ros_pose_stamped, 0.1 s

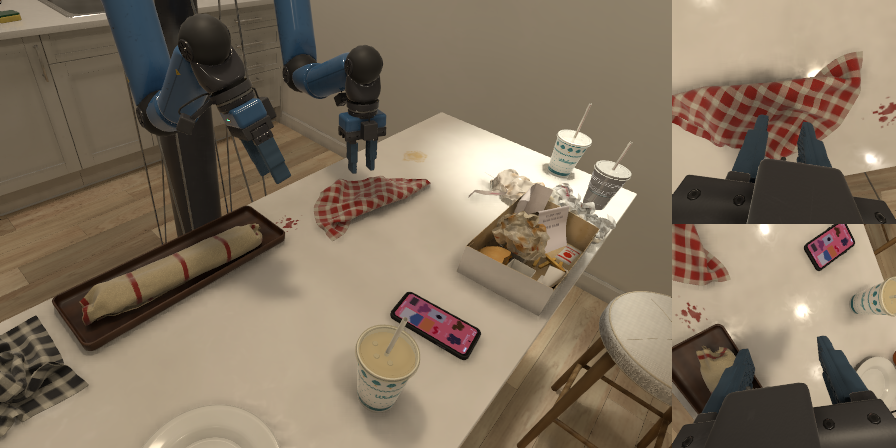R 552 -219 1153, 45 21 -87, 88 -31 37, 69. L 529 68 1042, 14 -1 -99, -44 -90 -6, 34. Base. Camera 1043 -637 1560, -49 61 -63, 73 68 9
right_pose: {position: {x: 0.5525, y: -0.2187, z: 1.1533}, orientation: {x: 0.769, y: 0.587, z: 0.248, w: 0.055}}
right_gripper: {position: 0.0689}
left_pose: {position: {x: 0.5291, y: 0.0680, z: 1.0424}, orientation: {x: -0.971, y: 0.228, z: -0.072, w: 0.013}}
left_gripper: {position: 0.0337}
base: {forward: 0.0000, left: 0.0000, turn_left: 0.000}

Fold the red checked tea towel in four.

right_pose: {position: {x: 0.5492, y: -0.1996, z: 1.1383}, orientation: {x: 0.764, y: 0.602, z: 0.223, w: 0.057}}
right_gripper: {position: 0.0639}
left_pose: {position: {x: 0.5299, y: 0.0998, z: 1.0470}, orientation: {x: -0.952, y: 0.296, z: -0.077, w: 0.021}}
base: {forward: 0.0000, left: -0.0001, turn_left: 0.000}
